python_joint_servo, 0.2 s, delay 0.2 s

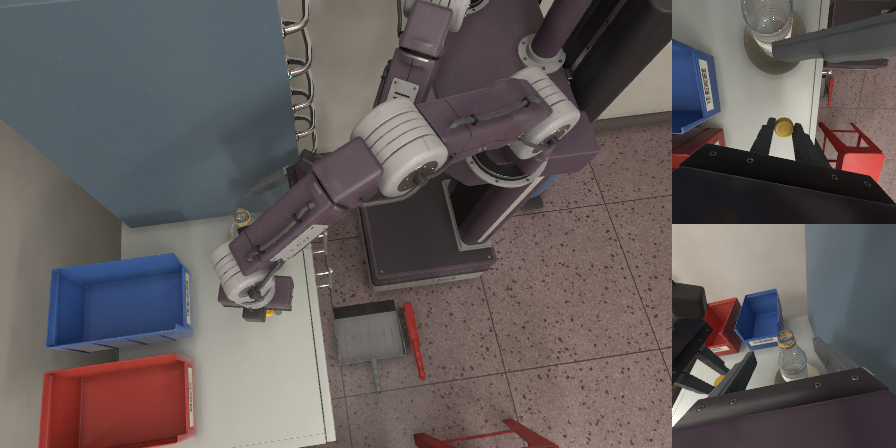R joints -60 61 75 94 -46 124, 511 229 203, 84 4 -54, 5 -100 1, 96. L joints 22 58 65 -1 56 56, 514 377 138, 0 1 -100, -98 21 0, 30. Torso joints 722. Camera 417 549 989, -6 -35 -94, -99 14 1
right.servo_j([-1.055, 1.057, 1.309, 1.647, -0.801, 2.160])
right.gripper.move(0.096)
left.servo_j([0.389, 1.013, 1.143, -0.011, 0.978, 0.980])
left.gripper.move(0.030)
torso.move(0.722)

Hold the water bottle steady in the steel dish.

right.servo_j([-1.014, 1.318, 1.043, 1.663, -0.827, 2.174])
right.gripper.move(0.085)
left.servo_j([0.276, 0.867, 1.106, -0.001, 1.172, 0.830])
left.gripper.move(0.020)
